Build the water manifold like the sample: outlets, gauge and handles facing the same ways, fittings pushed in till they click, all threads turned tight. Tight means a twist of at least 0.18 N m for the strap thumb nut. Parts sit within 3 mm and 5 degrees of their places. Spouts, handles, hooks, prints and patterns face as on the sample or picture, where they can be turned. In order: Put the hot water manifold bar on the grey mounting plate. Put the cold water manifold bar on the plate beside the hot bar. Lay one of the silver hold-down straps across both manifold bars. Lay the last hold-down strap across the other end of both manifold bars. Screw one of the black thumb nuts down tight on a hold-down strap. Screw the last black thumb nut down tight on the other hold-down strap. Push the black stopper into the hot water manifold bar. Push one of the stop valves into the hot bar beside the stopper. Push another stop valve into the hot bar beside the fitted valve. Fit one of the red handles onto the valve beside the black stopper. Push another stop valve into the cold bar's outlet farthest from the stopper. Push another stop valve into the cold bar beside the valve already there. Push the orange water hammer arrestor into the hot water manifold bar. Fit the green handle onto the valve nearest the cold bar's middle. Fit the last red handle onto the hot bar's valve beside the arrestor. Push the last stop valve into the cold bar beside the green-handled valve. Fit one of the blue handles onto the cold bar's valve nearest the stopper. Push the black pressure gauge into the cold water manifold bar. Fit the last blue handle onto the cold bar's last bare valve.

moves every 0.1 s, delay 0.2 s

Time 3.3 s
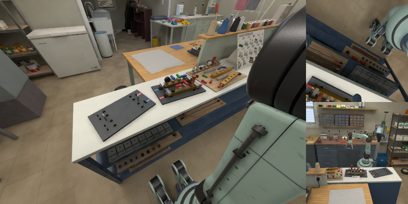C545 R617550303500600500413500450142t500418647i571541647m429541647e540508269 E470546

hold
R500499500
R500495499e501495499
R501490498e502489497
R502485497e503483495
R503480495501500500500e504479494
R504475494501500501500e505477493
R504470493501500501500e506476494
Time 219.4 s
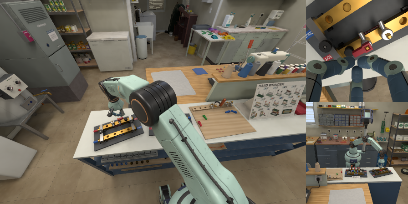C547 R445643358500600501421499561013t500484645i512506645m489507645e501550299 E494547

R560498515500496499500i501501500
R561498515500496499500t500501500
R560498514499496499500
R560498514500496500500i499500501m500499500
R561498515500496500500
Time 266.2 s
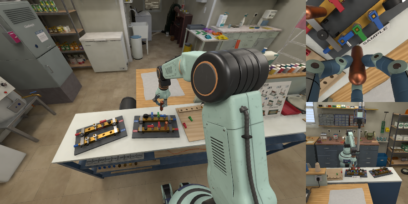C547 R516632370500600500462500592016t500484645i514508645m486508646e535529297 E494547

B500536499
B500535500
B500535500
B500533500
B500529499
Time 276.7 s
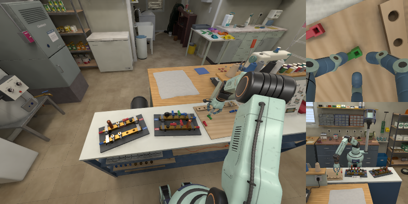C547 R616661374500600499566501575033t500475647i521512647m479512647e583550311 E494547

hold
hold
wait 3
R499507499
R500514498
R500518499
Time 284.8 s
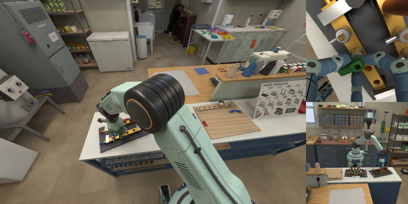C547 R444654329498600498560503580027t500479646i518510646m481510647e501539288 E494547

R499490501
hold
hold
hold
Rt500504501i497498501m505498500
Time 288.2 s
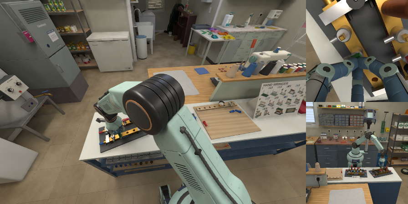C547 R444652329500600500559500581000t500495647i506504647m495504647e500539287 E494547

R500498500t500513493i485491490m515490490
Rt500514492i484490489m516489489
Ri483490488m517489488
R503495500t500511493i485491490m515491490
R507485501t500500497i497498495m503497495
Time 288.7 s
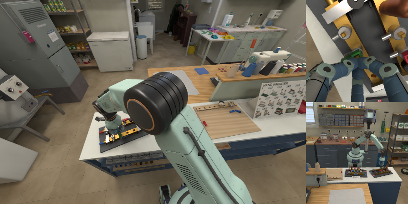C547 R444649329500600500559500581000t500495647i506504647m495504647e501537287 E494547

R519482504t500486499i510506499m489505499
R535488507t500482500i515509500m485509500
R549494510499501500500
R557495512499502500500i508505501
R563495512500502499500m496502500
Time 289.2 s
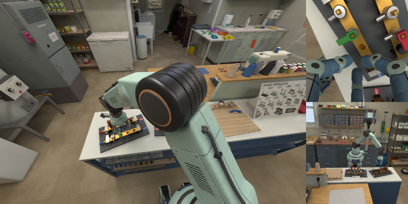C547 R452643331500600500559500581014t500484646i513508645m488507646e508531286 E494547

R564495512500502499500i501500500m499500500
R562496512500502500500
R562496512500503499500t500501500
R562495512500503499500
R562495512500502499500
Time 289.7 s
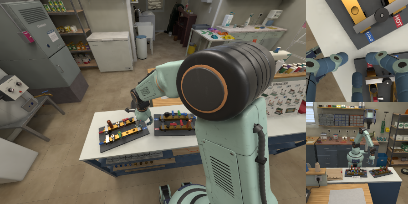C547 R489640338499600499562501578032t500476647i521512647m479512647e526522284 E494547

R562495512500502499500
R563496513500503499500
R563496513500503499500
R563495513500503499500
R562495512500503499500
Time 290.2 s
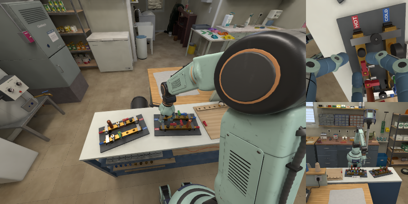C547 R523638344499600499566501575031t500477647i521512647m480512647e540518282 E494547

R562495512500503499500
R562496513500502499500
R563496513500502499500
R564495513500502499500
R564495513500502499500
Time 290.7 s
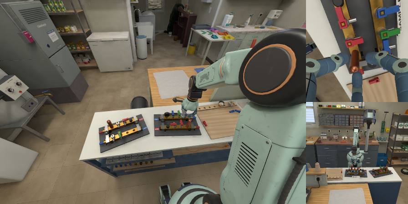C547 R557635350499600499570501572031t500477647i521512647m480512647e552518283 E494547

R563498513500503499500
R561502513
R555515511501502498500
R543534509
R528547506500501499500
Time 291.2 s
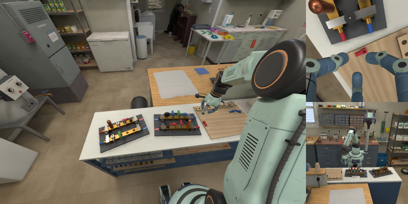C547 R591635357499600499573501569031t500477647i521512647m480512647e564522289 E494547

R512550503
R502545501
R498535500
R499522499
R500510500
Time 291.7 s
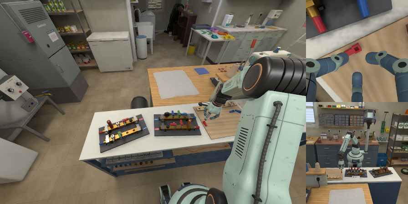C547 R601658359500600499574501568031t500477647i521512647m480512647e574535302 E494547

R500502500
hold
hold
R500506499
R500513497
R500517498
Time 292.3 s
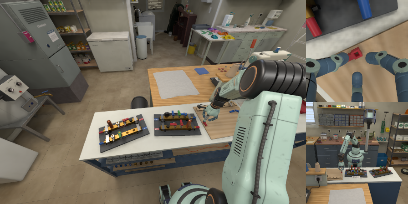C547 R601662359500600500574500568031t500477647i521512647m480512647e575538304 E494547

R500517499
R500514500
R500510500
R500504500
hold
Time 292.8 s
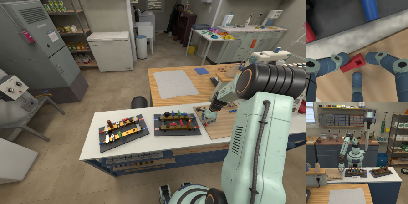C547 R601670358500600499574500568031t500477647i521512647m480512647e576542307 E494547

hold
hold
Rt500512500i490494500m510494500
hold
Rt500508500i492495500m508495500
Rt500502498i496498497m504497497
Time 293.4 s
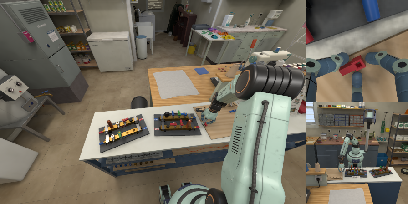C547 R601671358500600500574500568031t500477647i521512647m480512647e576542308 E494547

R500501500t500504496i493496495m507495495
Rm507496495
R500494500i494497497
R500482500m506497497
R500468500
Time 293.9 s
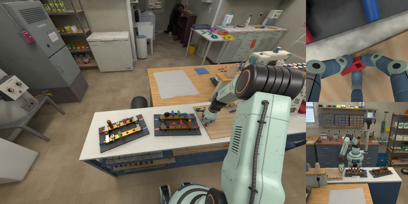C547 R601671358500600500574500568017t500484646i515508646m485508646e576542308 E494547

R500457500
R496450500
R489446500
R475452499500499500500
R457466498
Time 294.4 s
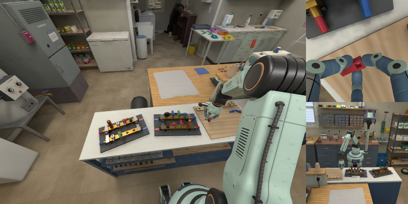C547 R601656358500600500574500568017t500484646i515508646m485509646e573532299 E494547

R444483497500498500500
R440495496
R438501496499498501500
R437504496
R437505496500498501500
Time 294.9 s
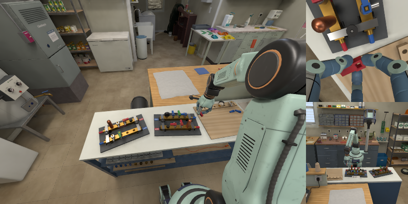C547 R577637356501600500572499569017t500484646i515508646m485509646e560522290 E494547

R438504497500498501500
R438503497500497501500
R438503496
R438504496500498501500
R437504497500497501500
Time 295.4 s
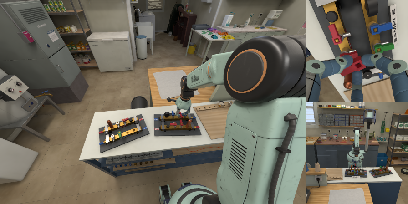C547 R543639355501600500569500572017t500484646i515508646m485509646e547521288 E494547

R437504497500497501500
R438503496500498501500
R437504496500498501500
R437504496500497501500
R438504496m506495497
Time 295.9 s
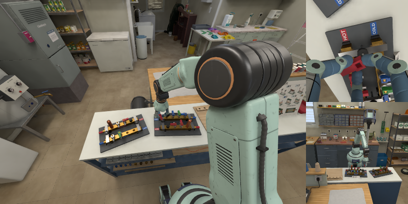C547 R509641353501600500566500575017t500484646i515508646m485509646e534524290 E494547

R438504496500498501500
R438504496500498501500
R437503496500498501500
R438503497501498501500
R439504497501498501500
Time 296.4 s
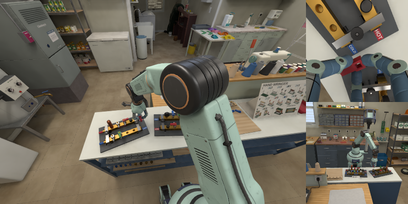C547 R474643350500600500563500578017t500484646i515508646m485508646e518532293 E494547

R443504496500498500500
R449503497
R460508498500499501500
R477515499
R490515499
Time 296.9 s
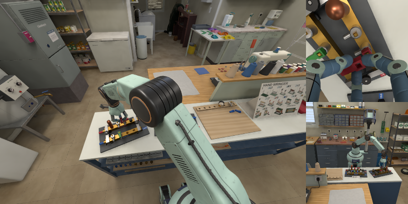C547 R442645349501600500560499580017t500484646i515508646m485508646e500546295 E494547

R497508500
hold
hold
hold
R500503500500499500500
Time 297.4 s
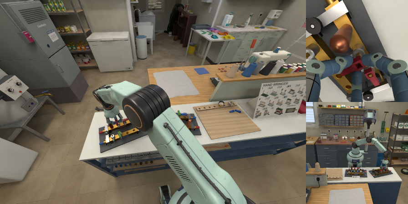C547 R436650348500600500560500580017t500484646i515508646m485508646e495552296 E494547

R500507501500499499500
R500510501500499499500
R500510500
R500507500
Rt500504499i495497498m507497497
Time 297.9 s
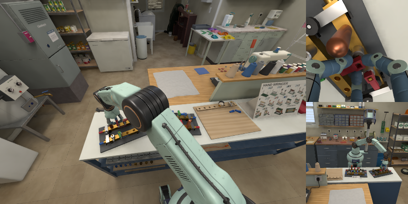C547 R436653349501600500559499581017t500484646i515508646m485508646e495554297 E494547

hold
hold
Rt500502499i498498499m503498499
Rt500500499i499500500m500499500
Rt500498500i502501500m498501500
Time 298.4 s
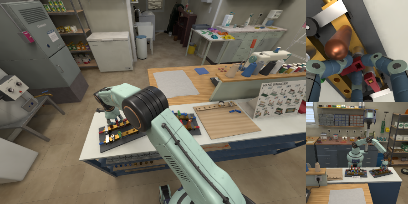C547 R436654349501600500559499581017t500484646i515508646m485508646e494554297 E494547

Rt500497500i503502500m497502500
Rt500497500
hold
Ri501501500m499501500
Rt500499500
R500497500
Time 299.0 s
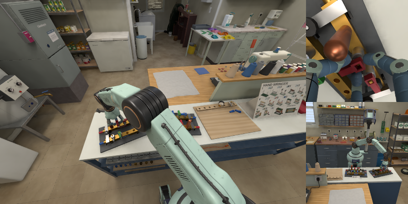C547 R436654349501600500559499581025t500480646i518510646m482510646e494555297 E494547

R500492501500501500500t500499500
R500488501500501501500i501501500
R500488501500501501500
R500490501
R499495501500501500500
R499499500
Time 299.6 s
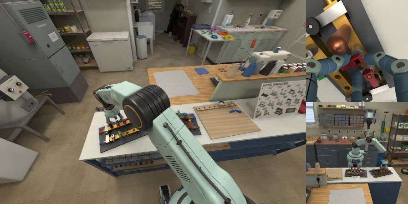C547 R436650349500600500560500580027t500479646i519510646m481510646e495552296 E494547

hold
hold
Rt500504500i497498500m504498500
hold
Rt500504500m504498500
Rt500504500i497498500m504498500
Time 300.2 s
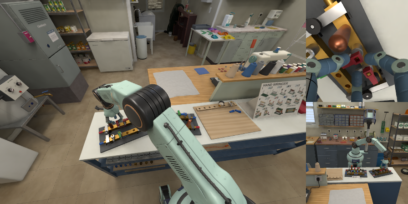C547 R436649349500600500560500580026t500479646i519510646m482510646e495552296 E494547

Rt500504500i497498500m504498500
Rt500504500i497498500m504498500
Rt500504501i496498501m504498500
Rt500504501m504497500
Rt500505500i496498500m505497500
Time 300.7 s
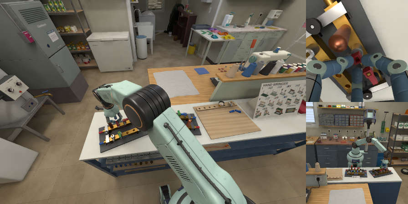C547 R436649349500600500560500580014t500486646i514508646m487507647e495552296 E494547

Rt500506500i495497500m505497500
Rt500506500i495497500m505497500
Ri495497500
Rt500503499i498499499m503498499
Rt500506497i494497497m507495496
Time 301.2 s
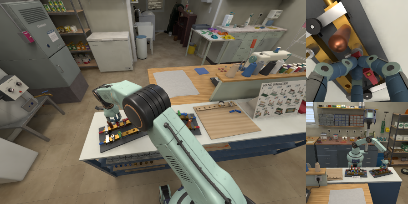C547 R436649349500600500560500580002t500492647i509505647m493504647e495552296 E494547

Rm507496496
Rt500506497i494496497m507495496
R500503500m507495496
R500508500
R500512500
R500513500
R500515500t500517490i480488486m521487485
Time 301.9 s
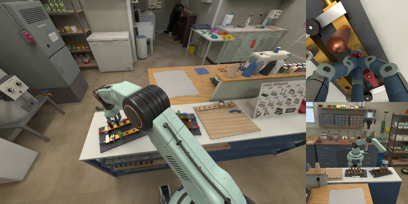C547 R436651349500600500560500580000t500494648i507504647m494504648e495553296 E494547

R500516500t500529480i467481470m534480468
R500517500t500534473i462478459m539477458
Rt500530478i466480466m535478465
Rt500526482i470482472m531480471
Rt500522485i474485478m527483477
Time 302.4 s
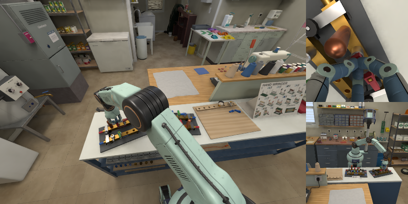C547 R435653350499600501560500580000t500496646i506504646m496504646e494554298 E494547

R500512501t500518489i478487483m523485483
R499504501t500514492i482490488m518488488
R499496501t500510495i487493492m513491492
R500489501t500507497i492496496m508494496
R501486500i491495495m510493494
Rt500509495i490494494m511492493
Ri489494493
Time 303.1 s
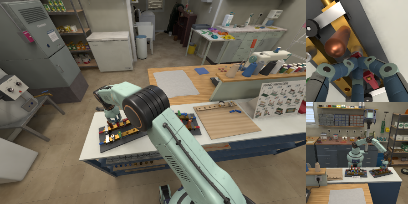C547 R436651349500600500560500580000t500494647i507504647m495504648e495553296 E494547

Rt500511495i488493493m513491492
Rt500512494i487492492m514490491
R501493500t500509495i489494493m512492492
R502482501t500497497i500500496m500499496
R513477504t500484499i512507499m487507499
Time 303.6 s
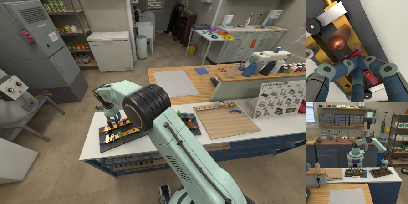C547 R436649349500600500560500580000t500494647i507504647m495504648e496552296 E494547

R530481509t500480500i515510500m483509500
R545489513t500484501
R555497516i508505501
R560503518m496502500
R562504518i501500500m499500500
